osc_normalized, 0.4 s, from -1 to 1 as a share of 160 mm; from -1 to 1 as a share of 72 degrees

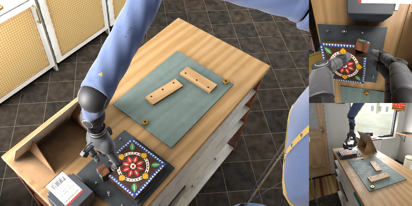R 732 111 94, -8 4 -100, 92 -38 -9, 53, tips 0 -38 177, 15 37 178, -15 37 178. Base. Camera 396 609 1189, 18 -58 -79, -95 -31 1

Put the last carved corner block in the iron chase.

[0.067, 0.143, 0.002, -0.025, -0.050, -0.162, 0.31, 0.000, 0.000, 0.000, 0.000, 0.000, 0.000, 0.000, 0.000, 0.000, 0.000, 0.000, 0.000]
